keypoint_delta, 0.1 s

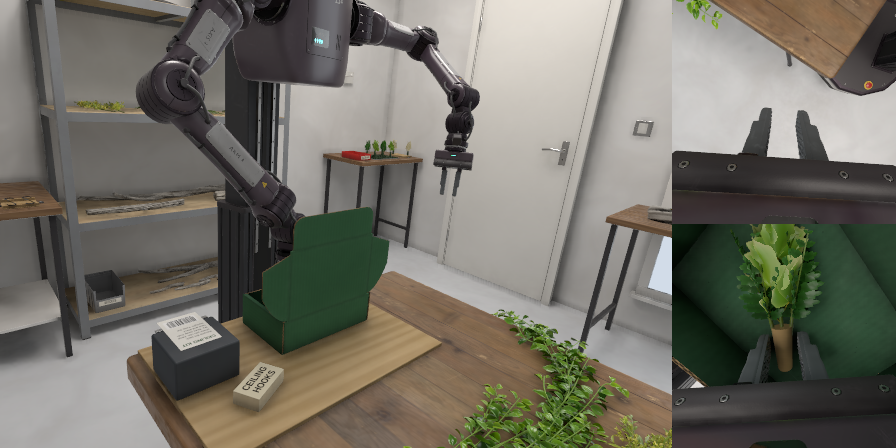R -61 487 897, 10 99 4, 9 3 -100, 28. L 361 249 1256, -8 97 -23, -93 1 36, 25. Base. Camera 517, 2 29 96, 100 -7 0

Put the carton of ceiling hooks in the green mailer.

R500499500500501500500501500 L500500500 B500500500
